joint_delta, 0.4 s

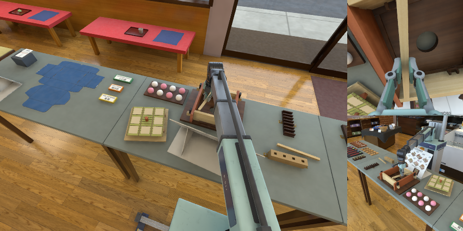R joints -18 86 157 156 1 -85 32, 787 238 109, 1 2 -100, -24 -97 -2, 13. Torso joints 704. Base. Camera 25 195 886, 57 20 -79, 33 -94 0

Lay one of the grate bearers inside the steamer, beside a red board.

R525481495495584545370487 B500500500
